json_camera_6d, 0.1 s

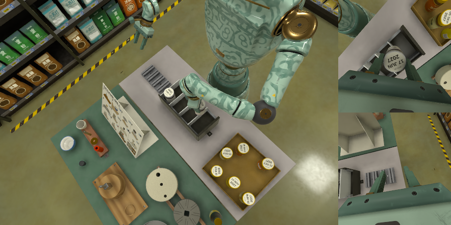R -171 -385 1174, -38 66 65, -64 -69 33, 50. L 147 -38 1009, 29 35 89, -26 93 -27, 55. Base. Camera 1173, -13 -32 -94
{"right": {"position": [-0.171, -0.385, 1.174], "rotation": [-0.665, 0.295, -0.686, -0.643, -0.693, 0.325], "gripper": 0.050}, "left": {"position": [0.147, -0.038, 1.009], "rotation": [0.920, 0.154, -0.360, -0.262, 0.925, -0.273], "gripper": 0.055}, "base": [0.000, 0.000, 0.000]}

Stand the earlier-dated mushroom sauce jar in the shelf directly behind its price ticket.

{"right": {"position": [-0.170, -0.385, 1.174], "rotation": [-0.664, 0.294, -0.687, -0.643, -0.693, 0.326], "gripper": 0.050}, "left": {"position": [0.116, -0.077, 1.026], "rotation": [0.941, 0.066, -0.333, -0.169, 0.941, -0.292], "gripper": 0.047}, "base": [0.000, 0.000, 0.000]}
